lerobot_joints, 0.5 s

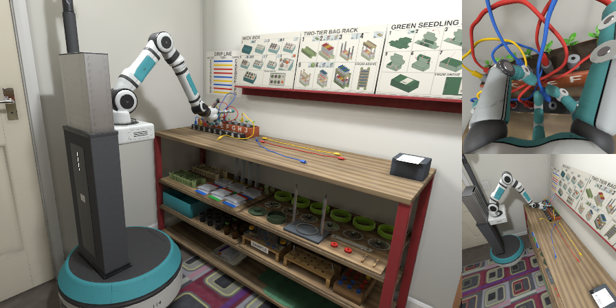R joints 3 33 117 153 40 3, 745 45 874, 89 24 -39, -31 -29 -90, 22, tips 0 -18 132, 113 -37 129, 12 15 133, -12 15 133, -113 -36 129. Torso joints 563. Base. Camera -622 -1312 1173, 71 65 -27, 68 -74 2
{"j1.pos": 3.2, "j2.pos": 33.3, "j3.pos": 117.4, "j4.pos": 153.4, "j5.pos": 40.4, "j6.pos": 2.9, "grip.pos": 14, "thumb_x.pos": 0.0, "thumb_y.pos": -18.4, "thumb_z.pos": 132.4, "index_x.pos": 112.7, "index_y.pos": -36.5, "index_z.pos": 129.0, "middle_x.pos": 11.9, "middle_y.pos": 15.1, "middle_z.pos": 132.8, "ring_x.pos": -11.9, "ring_y.pos": 15.0, "ring_z.pos": 132.8, "little_x.pos": -112.6, "little_y.pos": -36.4, "little_z.pos": 129.1, "t1.pos": 562.9, "forward.pos": 0.0, "left.pos": 0.0, "turn_left.pos": 0.0}

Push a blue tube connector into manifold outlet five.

{"j1.pos": 3.8, "j2.pos": 36.1, "j3.pos": 117.1, "j4.pos": 153.8, "j5.pos": 43.0, "j6.pos": 8.9, "grip.pos": 4, "thumb_x.pos": 0.0, "thumb_y.pos": -18.2, "thumb_z.pos": 132.5, "index_x.pos": 112.3, "index_y.pos": -36.8, "index_z.pos": 129.3, "middle_x.pos": -3.0, "middle_y.pos": 12.1, "middle_z.pos": 124.9, "ring_x.pos": 1.2, "ring_y.pos": 14.1, "ring_z.pos": 126.8, "little_x.pos": -112.2, "little_y.pos": -36.2, "little_z.pos": 128.9, "t1.pos": 562.9, "forward.pos": 0.0, "left.pos": -0.1, "turn_left.pos": 0.0}
